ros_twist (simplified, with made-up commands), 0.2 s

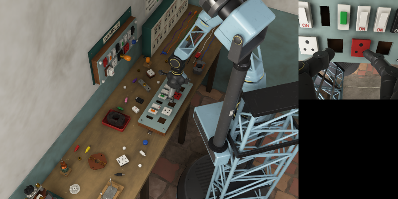R 368 265 883, 0 0 -100, 75 -66 1, 61, tips 0 -41 175, 30 123 159, 0 43 183, -30 125 157. Camera -798 735 2347, 61 -17 -77, -26 -97 1

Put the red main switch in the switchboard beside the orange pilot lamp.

twist: {linear: {x: 0.143, y: -0.115, z: 0.010}, angular: {x: -0.02, y: 0.01, z: -0.06}}
gripper: {position: 0.058}
thumb: {thumb_x: 0.000, thumb_y: 0.000, thumb_z: 0.000}
index: {index_x: 0.000, index_y: 0.000, index_z: 0.000}
middle: {middle_x: 0.000, middle_y: -0.008, middle_z: -0.009}
ring: {ring_x: 0.000, ring_y: 0.000, ring_z: 0.000}
